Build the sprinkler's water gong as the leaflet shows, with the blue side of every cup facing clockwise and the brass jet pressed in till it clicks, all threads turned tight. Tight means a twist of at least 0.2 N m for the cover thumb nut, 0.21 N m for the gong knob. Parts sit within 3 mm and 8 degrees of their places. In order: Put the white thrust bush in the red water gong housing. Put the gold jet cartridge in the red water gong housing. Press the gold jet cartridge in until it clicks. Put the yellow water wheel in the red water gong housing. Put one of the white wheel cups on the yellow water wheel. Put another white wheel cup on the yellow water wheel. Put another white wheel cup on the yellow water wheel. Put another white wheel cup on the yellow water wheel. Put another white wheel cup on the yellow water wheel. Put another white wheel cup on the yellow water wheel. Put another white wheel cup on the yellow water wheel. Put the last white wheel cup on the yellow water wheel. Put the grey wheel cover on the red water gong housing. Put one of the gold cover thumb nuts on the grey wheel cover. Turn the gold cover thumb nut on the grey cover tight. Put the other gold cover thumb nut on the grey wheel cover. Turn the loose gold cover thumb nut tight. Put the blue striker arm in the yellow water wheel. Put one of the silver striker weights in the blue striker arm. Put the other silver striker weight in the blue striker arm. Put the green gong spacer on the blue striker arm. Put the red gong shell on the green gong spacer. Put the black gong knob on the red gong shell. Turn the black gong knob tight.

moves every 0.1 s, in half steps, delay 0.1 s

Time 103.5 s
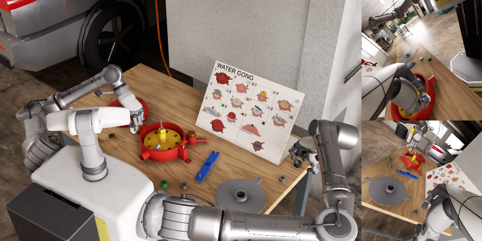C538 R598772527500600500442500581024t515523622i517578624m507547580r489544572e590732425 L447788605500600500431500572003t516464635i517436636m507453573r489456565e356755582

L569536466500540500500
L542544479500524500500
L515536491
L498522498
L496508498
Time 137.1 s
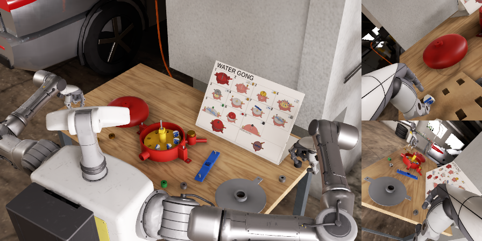C538 R598772527500600500442500581024t515523622i517578624m507547580r489544572e590732425 L375803659500600500434500425018t515474634i516425636m507453580r489457571e329764560

L500524498
L500510498
hold
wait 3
L498496498
hold
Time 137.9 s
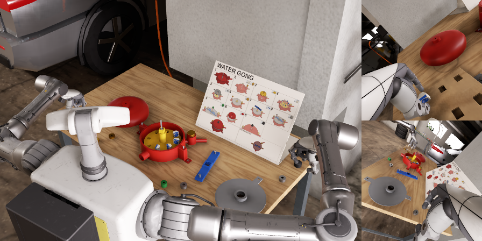C538 R598772527500600500442500581024t515523622i517578624m507547580r489544572e590732425 L375808659501600500434500425018t515474634i516425636m507453580r489457571e330766559

hold
hold
Lt500497500i500505500
Lt501495500i500506500
Lt501495500i500507500
Lt501496500i501507500
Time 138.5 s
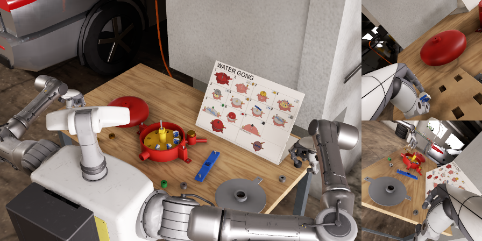C538 R598772527500600500442500581024t515523622i517578624m507547580r489544572e590732425 L375808659501600500434500425012t515470634i516430636m507453580r489457571e330766559

Lt501496500i501507500
Lt501496500i501507500
Lt501496500i501507500
Lt500498499i500504498
Lt500496498i501506497m500500497r500500498
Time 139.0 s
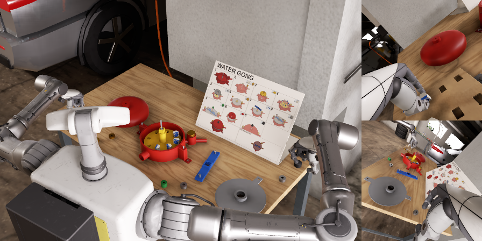C538 R598772527500600500442500581024t515523622i517578624m507547580r489544572e590732425 L375807659501600500434500425005t516466635i517437637m507453580r489457571e330766559

Lr500500497
L498492498t501494499m500500496r500500497
L498480498t500495499m500500497r500500497
L507466493500504500500t500495499m500500497r500499497
L522450482500512500500
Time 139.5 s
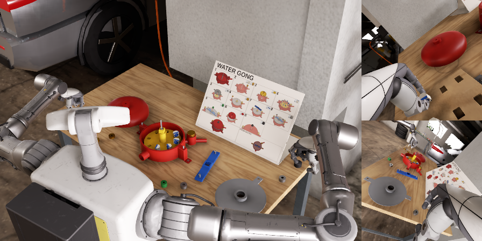C538 R598772527500600500442500581024t515523622i517578624m507547580r489544572e590732425 L375805659500600500433500425005t516466634i518438635m507453576r489456567e330766559

L543446467500522500500m500500498r500499498
L566452451500534500500
L581462441500546500500
L588470435500554500500
L590476435498558500500
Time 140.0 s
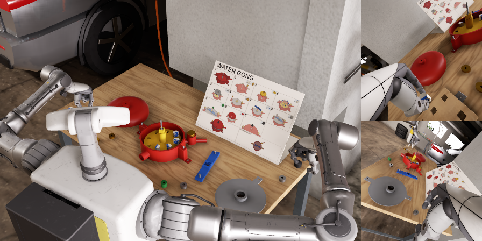C538 R598772527500600500442500581024t515523622i517578624m507547580r489544572e590732425 L391793648500600501414500449005t516466634i518438635m507453573r489455564e329761560

L588480435498562500500
L588482435498564498500
L588484437498566498500
L588488437498566498500
L588490437498566500500
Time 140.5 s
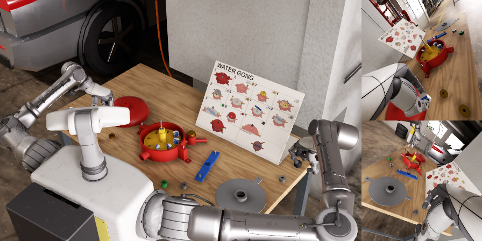C538 R598772527500600500442500581024t515523622i517578624m507547580r489544572e590732426 L415789631500600501400500505005t516466634i518438635m507453573r489455564e337761568

L588490437498566500500
L588492435498566500500
L590494433498564498500
L592498433498560498500
L592502435500556500500e587500535
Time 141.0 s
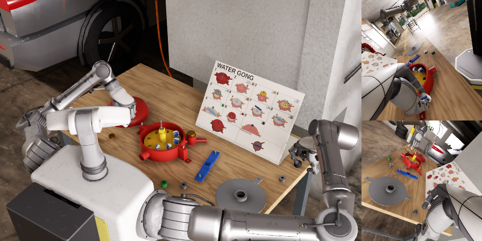C538 R598772527500600500442500581024t515523622i517578624m507547580r489544572e590732425 L439787614500600500421500561005t516466634i518438635m507453573r489455564e355762579

L588506435500550500500e584490533
L577518442500540500500e575502520
L560536453498530498500
L539542471498520498500
L515534487
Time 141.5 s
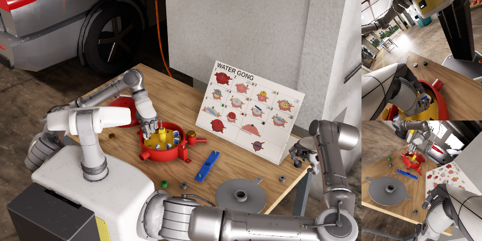C538 R599772527499600500442500581024t515523622i517578624m507547580r489544572e590732425 L460794600500600500450500587005t516466634i518438635m507453573r489455564e375764585

L500522496
hold
hold
hold
hold
Lt501495499i500504499m500500499
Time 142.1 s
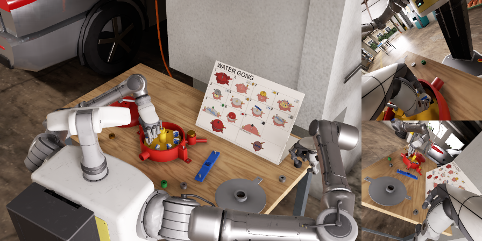C538 R599772527499600500442500581024t515523622i517578624m507547580r489544572e590732425 L461798599500600500452500588005t516466634i518438635m507453573r489455564e377767584

hold
L496500500
hold
hold
hold
L496506498504500502500
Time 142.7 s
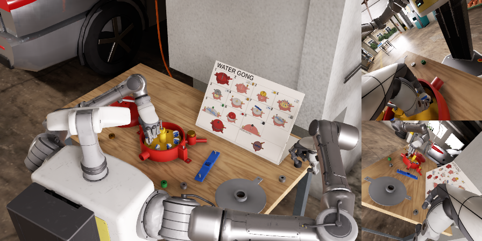C538 R599772527499600500442500581024t515523622i517578624m507547580r489544572e590732425 L461798599500600500452500588005t516466634i517438636m507453573r489455564e377767584

L496514498506502502500
L498516498
L498514498
L498508498
L498502498500500500500
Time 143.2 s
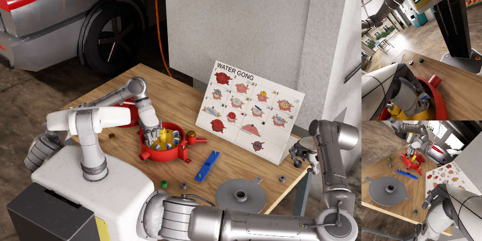C538 R599772527499600500442500581024t515523622i517578624m507547580r489544572e590732425 L460801599499600502452497588005t516466634i517438636m507453573r489455564e377768583

hold
hold
L498504500
L498508498500496500500
L503504492500482500500
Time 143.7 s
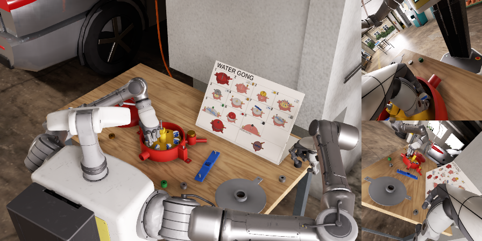C538 R599772527499600500442500581024t515523622i517578624m507547580r489544572e590732425 L460802599499600502452497588005t516466634i517438636m507453573r489455564e377769583

L509500485500466500500
L514498479500452500500
L520498478500442500500
L524498480500438498500
L526498482500440498500
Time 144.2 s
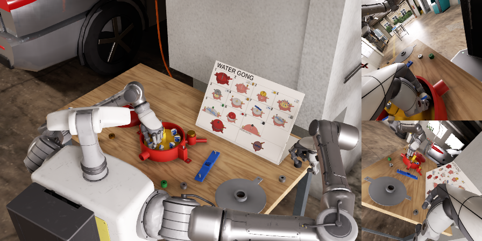C538 R598772527499600500442499581024t515523622i517578624m507547580r489544572e590732425 L464803595497600501425497566005t516466634i517438636m507453573r489455564e372773580

L523498486500448498500
L519500490500458498500
L510500495502474498500
hold
hold
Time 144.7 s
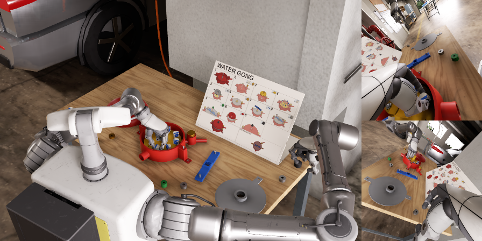C538 R599772527499600500442500581024t515523622i517578624m507547580r489544572e590732425 L470803592497600501404497529005t516466634i517438636m507453573r489455564e369778576

hold
Lt500497499i500502499
Lt500501500i500501500
Li500499500
hold
Lt500501500i500499500
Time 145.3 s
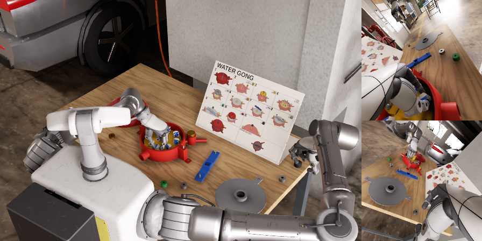C538 R599772527499600500442500581024t515523622i517578624m507547580r489544572e590732425 L470803592498600501404498528007t516468634i517437636m507453573r489455564e369778576

Li500498500
Lt499505500i499495500
Lt499508500i499489500m500500502r500501503
Lt499506500m500501504r500501505
Lt500502500m500502504r500501505
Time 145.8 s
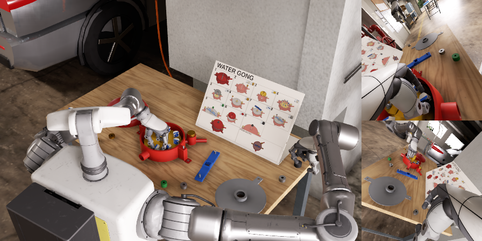C538 R599772527499600500442500581024t515523622i517578624m507547580r489544572e590732425 L470803592498600501404497528017t515474634i516429636m507453574r489456566e369778576

Lt500499500m500501504r500500504
Lr500500502
L498494498t500499500m500499502
L498484498
L492470503500498500500m500499501
